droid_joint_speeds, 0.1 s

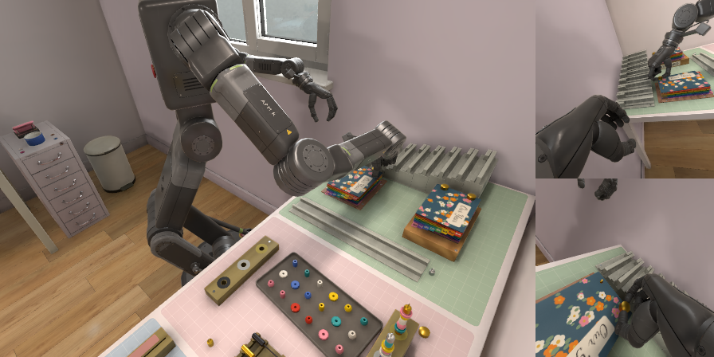R joints 29 43 -43 82 73 -48 -36, 486 -232 39, 3 4 -100, 64 76 5, 6, tips 18 31 106, 18 62 107, 7 43 64, -10 41 57, -21 41 52. L joints 32 39 -55 103 57 -41 14, 433 55 113, -6 -37 -93, -80 58 -18, 31, tips 15 -24 124, 21 -70 125, 4 -69 125, -12 -70 122, -28 -72 109. Torso joints 394. Base. Camera -50 -902 644, 20 77 -60, 95 -30 -7

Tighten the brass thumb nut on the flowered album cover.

[-0.61, -0.35, 0.54, 0.58, -2.11, -0.17, 2.39, 1.00, 0.000, 0.000, 0.000, 0.000, 0.000, 0.000, 0.000, 0.000, 0.000, 0.000, 0.000, 0.000, 0.000, 0.000, 0.000, 0.00, 0.00, 0.00, -0.01, 0.00, 0.00, 0.00, 0.68, 0.000, 0.000, 0.000, 0.000, 0.000, 0.000, 0.000, 0.000, 0.000, 0.000, 0.000, 0.000, 0.000, 0.000, 0.000, 0.001, 0.000, 0.000, 0.00]
